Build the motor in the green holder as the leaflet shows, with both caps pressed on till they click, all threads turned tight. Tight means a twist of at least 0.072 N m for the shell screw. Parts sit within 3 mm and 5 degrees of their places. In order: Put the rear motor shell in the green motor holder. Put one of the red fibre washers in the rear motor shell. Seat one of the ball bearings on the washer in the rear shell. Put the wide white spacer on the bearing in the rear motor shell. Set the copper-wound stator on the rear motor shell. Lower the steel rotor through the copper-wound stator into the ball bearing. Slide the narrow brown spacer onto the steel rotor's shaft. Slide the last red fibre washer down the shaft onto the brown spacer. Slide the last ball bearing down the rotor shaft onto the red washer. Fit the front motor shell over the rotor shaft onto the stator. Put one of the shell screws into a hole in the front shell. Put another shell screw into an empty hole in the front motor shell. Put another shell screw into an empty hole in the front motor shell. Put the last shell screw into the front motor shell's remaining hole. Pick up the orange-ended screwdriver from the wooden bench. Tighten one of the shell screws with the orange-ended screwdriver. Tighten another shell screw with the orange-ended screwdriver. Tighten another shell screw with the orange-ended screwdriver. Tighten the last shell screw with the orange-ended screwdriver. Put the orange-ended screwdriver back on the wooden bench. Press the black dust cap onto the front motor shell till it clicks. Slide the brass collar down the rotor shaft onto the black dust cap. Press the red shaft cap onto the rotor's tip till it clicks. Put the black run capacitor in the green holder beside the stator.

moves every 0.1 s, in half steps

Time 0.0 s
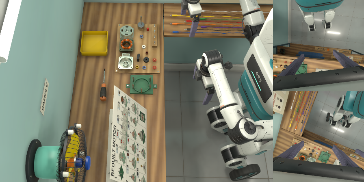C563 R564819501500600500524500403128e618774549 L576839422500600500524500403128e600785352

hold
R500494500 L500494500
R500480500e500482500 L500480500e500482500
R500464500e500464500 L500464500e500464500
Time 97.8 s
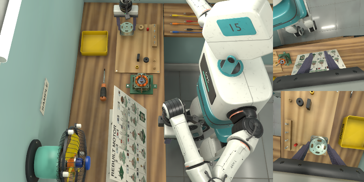C563 R489880542500600501400500502074e563804549 L535827363500600500498500400051e564779296

R520462419
R523468406
R522470401
R522470401
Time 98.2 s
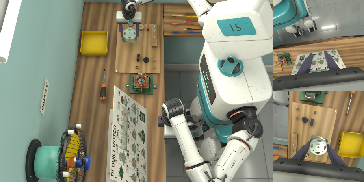C563 R493872523500600501400500502074e564803549 L535827363500600500498500400051e564779296

R524472399
R524470399
R524470399
R522470401e462504483
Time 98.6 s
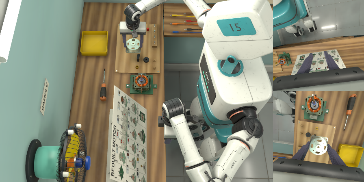C563 R499866501500600501400500502074e558805546 L535827363500600500498500400051e564779296

R524472402e454502476
R524472402
R524474399
R522478398
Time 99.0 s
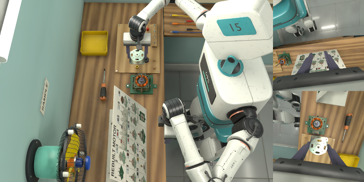C563 R504860480500600501400500502074e546806539 L535827363500600500498500400051e564779296

R522486401
R522492410
R516496432
R511496457e476492476
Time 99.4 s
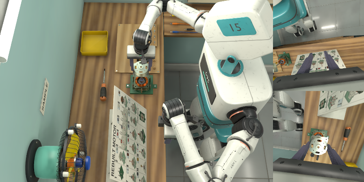C563 R508858461500600501400500502074e534808528 L535827362500600500498500400051e564779296

R505498478e491486495
hold
hold
hold
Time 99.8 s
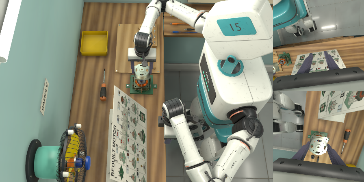C563 R509857458500600501400500502074e533807527 L535827363500600500498500400051e564779296

hold
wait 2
R500512500
R500526500
R498538499
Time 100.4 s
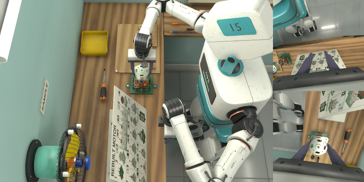C563 R509860458500600501400500502074e533808527 L535827362500600500498500400051e564779296

R497542500499498502500
R500538500
R502530501
R500528500
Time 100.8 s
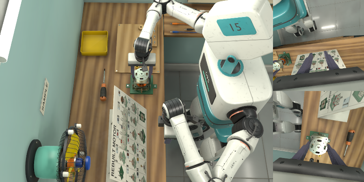C563 R509868458500600500400500501074e534811528 L535827363500600500498500400051e564779296

R500532500
R500538500
R502538501
R500530500
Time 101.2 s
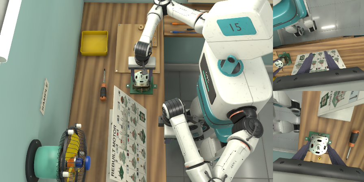C563 R509875458500600500400500501074e535814528 L535827363500600500498500400051e564779296

R500522500
R500514500
R500508500
hold
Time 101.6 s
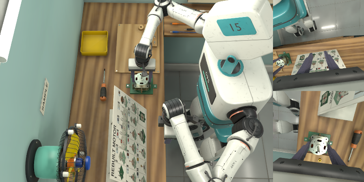C563 R509880458500600500400500501074e536816528 L535827362500600500498500400051e564779296

R500502500
hold
hold
R500500500500500500513
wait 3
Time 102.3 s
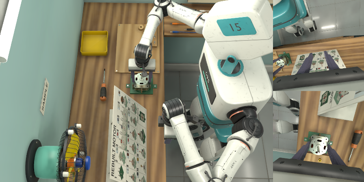C563 R509880458500600500400500501080e536816528 L535827363500600500498500400051e564779296

hold
hold
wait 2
R500490500
R500476500
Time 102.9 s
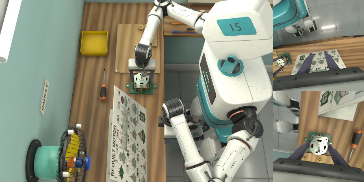C563 R509879458500600500400500501087e536815528 L535827363500600500498500400051e564779296

R500456500
R499440502
R502436507500498500500
R506440518500494500460
